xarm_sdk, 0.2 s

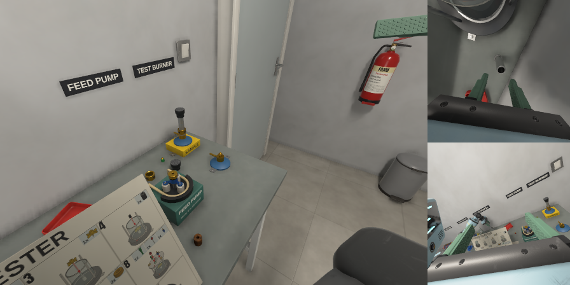R 272 -334 539, 79 60 -12, 54 -77 -33, 110. L 615 364 156, 14 -2 -99, 85 51 11, 46. Base. Camera 164 -44 535, 72 -41 -55, -50 -87 0
right.set_servo_cartesian([272.2, -333.6, 538.8, -110.9, -69.5, -32.8])
right.set_gripper_position(850)
left.set_servo_cartesian([615.2, 363.9, 156.2, 173.6, 5.2, 120.4])
left.set_gripper_position(355)
base.move(0.0, 0.0, 0.0)

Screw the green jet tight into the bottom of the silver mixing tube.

right.set_servo_cartesian([272.1, -333.7, 538.8, -110.8, -69.5, -32.8])
left.set_servo_cartesian([623.3, 370.0, 137.4, 178.2, 1.6, 122.4])
